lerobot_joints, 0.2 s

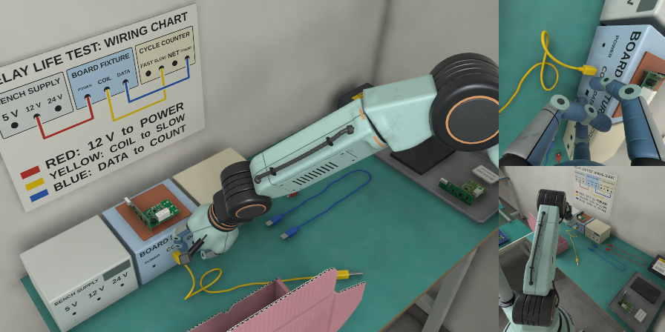R joints -41 45 78 -34 28 79, 541 435 887, 44 15 -88, 88 -24 40, 31, tips 0 28 102, 18 10 147, -18 11 146. Torso joints 255. Base. Camera -19 764 1681, 57 -48 -67, -64 -77 0
{"j1.pos": -41.2, "j2.pos": 45.2, "j3.pos": 77.7, "j4.pos": -34.2, "j5.pos": 27.9, "j6.pos": 78.8, "grip.pos": 22, "thumb_x.pos": 0.0, "thumb_y.pos": 28.4, "thumb_z.pos": 102.4, "index_x.pos": 18.3, "index_y.pos": 10.5, "index_z.pos": 146.6, "middle_x.pos": -18.4, "middle_y.pos": 10.6, "middle_z.pos": 146.2, "t1.pos": 255.0, "forward.pos": 0.0, "left.pos": 0.0, "turn_left.pos": 0.0}

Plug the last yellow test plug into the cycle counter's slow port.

{"j1.pos": -40.7, "j2.pos": 39.9, "j3.pos": 84.1, "j4.pos": -29.5, "j5.pos": 30.2, "j6.pos": 90.5, "grip.pos": 22, "thumb_x.pos": 0.0, "thumb_y.pos": 28.3, "thumb_z.pos": 102.5, "index_x.pos": 18.2, "index_y.pos": 10.5, "index_z.pos": 146.0, "middle_x.pos": -18.3, "middle_y.pos": 10.6, "middle_z.pos": 146.2, "t1.pos": 255.0, "forward.pos": 0.0, "left.pos": 0.0, "turn_left.pos": 0.0}
